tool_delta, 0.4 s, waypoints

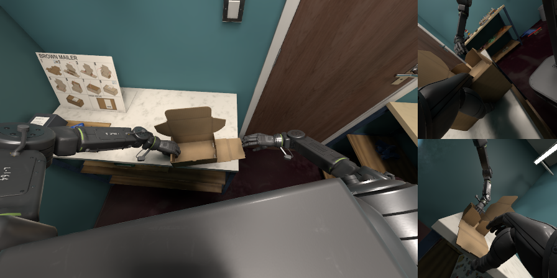R 202 620 314, -62 78 4, -78 -62 5, 67, tips 13 0 104, 17 79 105, 4 79 105, -11 80 102, -24 80 90. L -179 655 284, 9 100 0, -100 9 -2, 4, tips 13 -33 103, 17 -50 105, 4 -50 104, -10 -49 102, -23 -50 92. Base. Camera 669, 0 86 51, 100 0 0

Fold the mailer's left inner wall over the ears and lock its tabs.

R497487494501500500501t500500500i500500500m500500500r500500500l500500500 L500501506500500500496t502482492i499510497m499503498r500502500l500500500 B500500500
